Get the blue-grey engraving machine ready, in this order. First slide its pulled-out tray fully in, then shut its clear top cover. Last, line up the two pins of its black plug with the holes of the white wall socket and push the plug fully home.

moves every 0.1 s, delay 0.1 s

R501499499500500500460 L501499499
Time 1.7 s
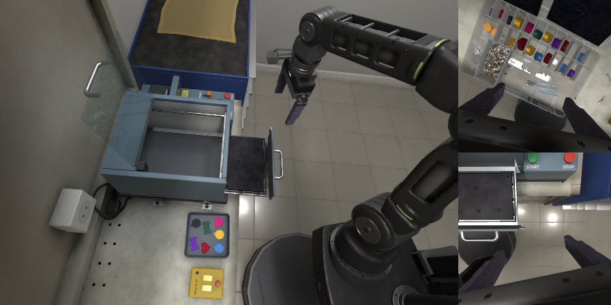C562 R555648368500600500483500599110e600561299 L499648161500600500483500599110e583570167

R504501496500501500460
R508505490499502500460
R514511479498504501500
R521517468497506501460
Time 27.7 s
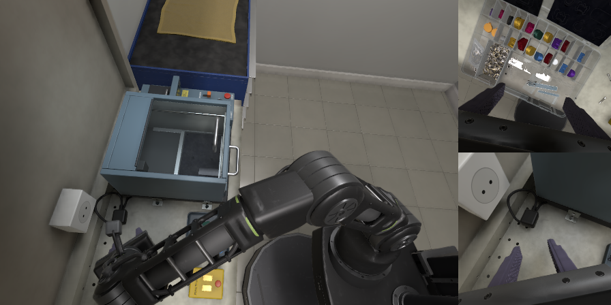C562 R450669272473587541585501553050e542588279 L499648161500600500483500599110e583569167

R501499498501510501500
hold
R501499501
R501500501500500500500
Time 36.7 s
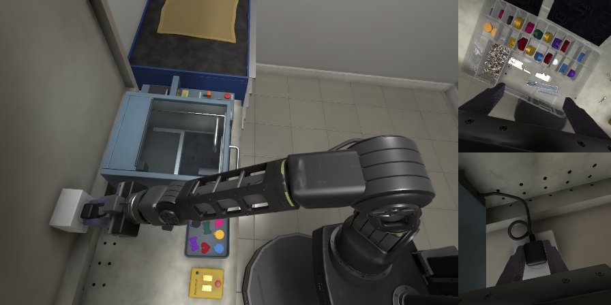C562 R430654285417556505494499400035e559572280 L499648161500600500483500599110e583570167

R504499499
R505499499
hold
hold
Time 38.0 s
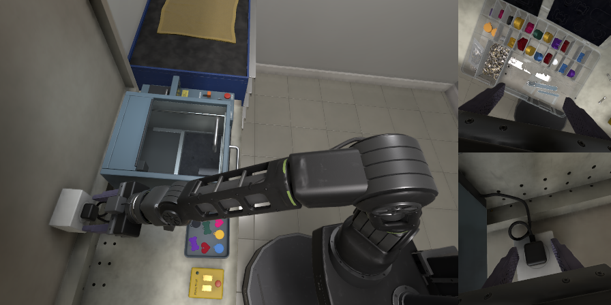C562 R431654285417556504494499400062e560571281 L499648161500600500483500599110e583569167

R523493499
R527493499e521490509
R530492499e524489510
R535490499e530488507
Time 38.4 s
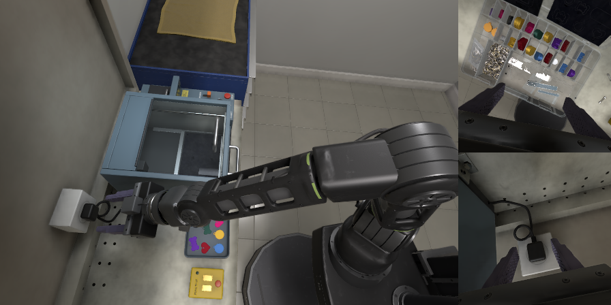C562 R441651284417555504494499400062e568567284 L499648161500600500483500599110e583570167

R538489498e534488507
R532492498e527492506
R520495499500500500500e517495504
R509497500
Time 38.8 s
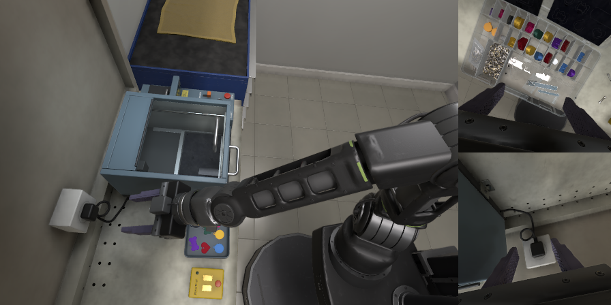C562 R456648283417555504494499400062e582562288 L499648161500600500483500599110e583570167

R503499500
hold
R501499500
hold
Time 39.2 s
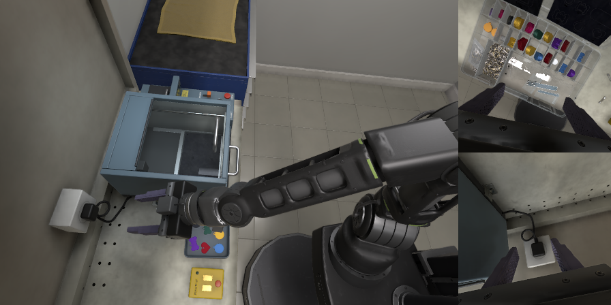C562 R458647283417555504494499400062e584562289 L499648161500600500483500599110e583570167

hold
hold
hold
hold
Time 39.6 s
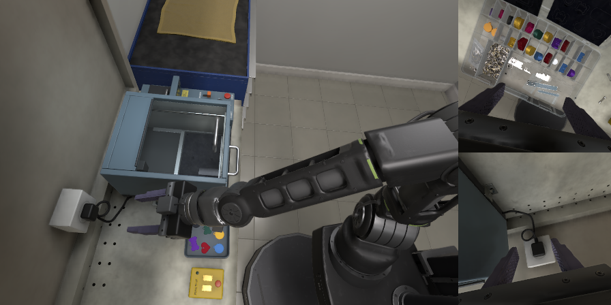C562 R458647283417556504494499400062e584562289 L499648161500600500483500599110e583570167

hold
hold
hold
hold
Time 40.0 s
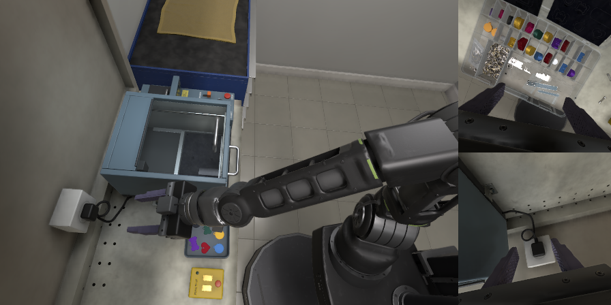C562 R458647283417555504494499400062e584562289 L499648161500600500483500599110e583570167

done
